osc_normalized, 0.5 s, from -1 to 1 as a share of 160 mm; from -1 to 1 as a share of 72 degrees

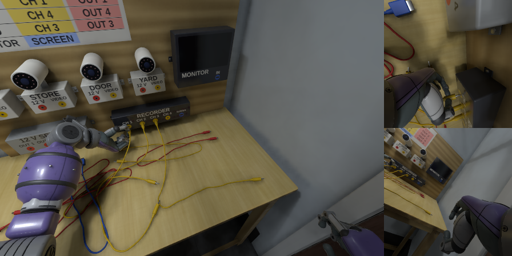R 286 -300 81, 57 5 -82, 82 7 57, 18, tips 17 24 106, 17 70 108, 6 43 75, -10 40 66. L 644 242 67, 70 -71 -7, 2 -8 100, 2, tips 18 -33 107, 21 -54 108, 7 -45 63, -10 -43 56. Base. Head 0 43. Camera 177 0 514, 74 0 -68, 0 -100 0

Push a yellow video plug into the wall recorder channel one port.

[0.000, 0.000, 0.000, 0.000, 0.000, 0.000, 0.63, 0.000, 0.000, 0.000, 0.000, 0.000, 0.000, 0.000, 0.000, 0.000, 0.000, 0.000, 0.000, 0.015, 0.004, 0.004, 0.000, 0.000, 0.000, 1.00, 0.006, -0.047, -0.022, 0.011, 0.036, -0.030, 0.000, 0.000, 0.000, 0.000, 0.000, 0.000, 0.000, 0.000, 0.000, 0.000, 0.000]
